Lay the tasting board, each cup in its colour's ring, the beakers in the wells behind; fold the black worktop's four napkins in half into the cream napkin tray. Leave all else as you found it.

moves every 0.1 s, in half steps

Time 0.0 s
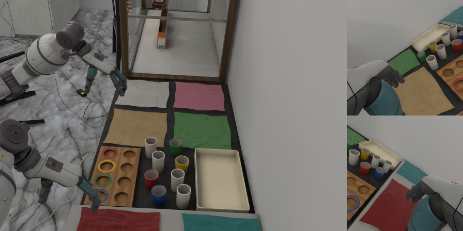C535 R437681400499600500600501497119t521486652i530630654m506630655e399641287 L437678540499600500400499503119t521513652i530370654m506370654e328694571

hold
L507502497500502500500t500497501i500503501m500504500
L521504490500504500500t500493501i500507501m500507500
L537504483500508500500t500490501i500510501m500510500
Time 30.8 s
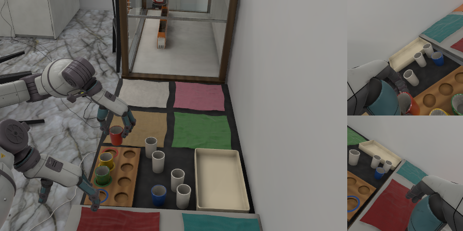C535 R437681400499600500600501497119t521486652i530630654m506630655e399641287 L454689489501600501400500509042t521475653i530413655m506413655e357690562

L458528536498522502500e420492539
L472552526498512502500
L485566515500504500500
L493564507
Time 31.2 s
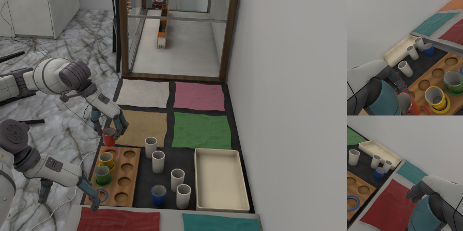C535 R437681400499600500600501497119t521486652i530630654m506630655e399641287 L448698495500600500402500520042t521475653i530413655m506413655e342689569

L498552502t502490499
L500538500
L500526498t501492499i499506499
L500512498t501491499
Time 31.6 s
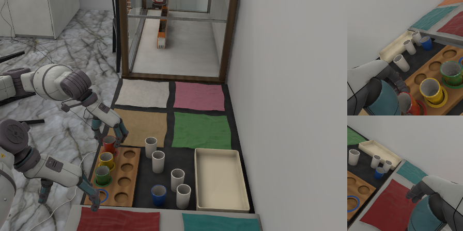C535 R437681400499600500600501497119t521486652i530630654m506630655e399641287 L447707495500600500402500520042t522475653i530413655m506413655e338690570

Lt500490499
hold
hold
L500504502
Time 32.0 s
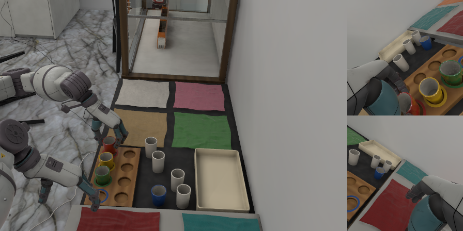C535 R437681400499600500600501497119t521486652i530630654m506630655e399641287 L447708495500600500402500520042t522475654i529413655m506413655e338690570

L500510502
L500514502
L500516500
L500514500
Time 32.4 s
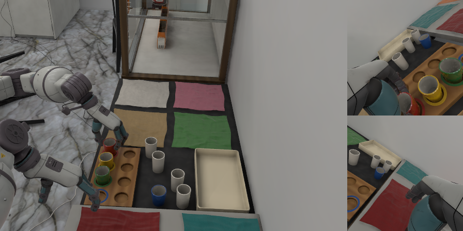C535 R437681400499600500600501497119t521486652i530630654m506630655e399641287 L447711495500600500402500520042t522475654i529413655m506413655e337690570

L500510500
hold
L500502500
hold
hold
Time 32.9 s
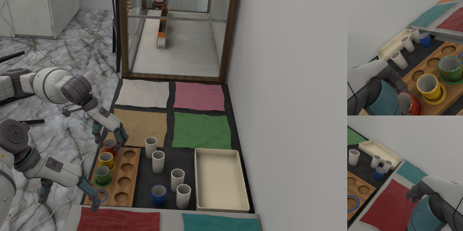C535 R437681400499600500600501497119t521486652i530630654m506630655e399641287 L447712495500600500402500520043t522476654i530413655m506413655e337691570

Lt500492499i500505499m500503499
Lt500497500i500502500m500501500
Lt500501500i500499500m500499500
hold
Lt500501500i500499500m500499500
Li500499500m500499500
Lt500503500i500497500m500497500
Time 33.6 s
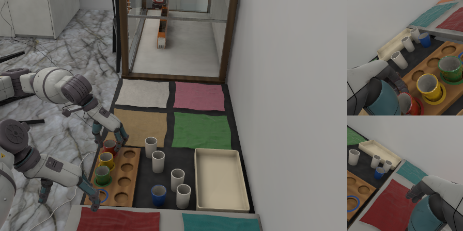C535 R437681400499600500600501497119t521486652i530630654m506630655e399641287 L447712495500600500402500520046t521478654i530411655m506411655e337691570

Lt500505500i500493500m500493500
Lt500507500i500490500m500490500
Lt500507500i500490500m500490500
Lt500504499
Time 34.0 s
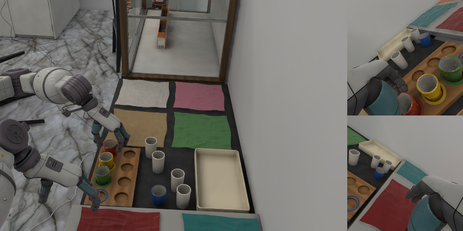C535 R437681400499600500600501497119t521486652i530630654m506630655e399641287 L447712495500600500402500520063t521484654i530401655m506401655e337691570

hold
hold
hold
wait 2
L500488500
